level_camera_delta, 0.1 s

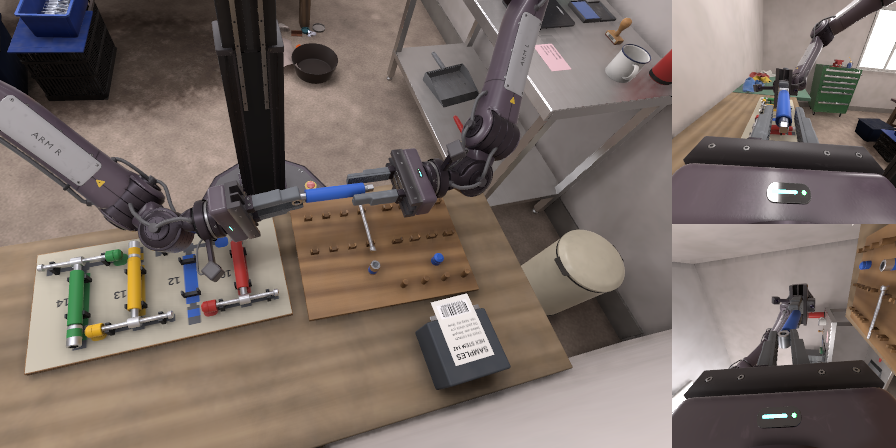R -12 511 322, 95 -21 23, 20 98 5, 17. L 92 512 349, -97 -1 -23, -23 0 97, 30. Base. Camera 1522, 10 87 48, 99 -11 0

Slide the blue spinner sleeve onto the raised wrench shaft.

R500500500500500500483 L500500500500500500502 B500500500
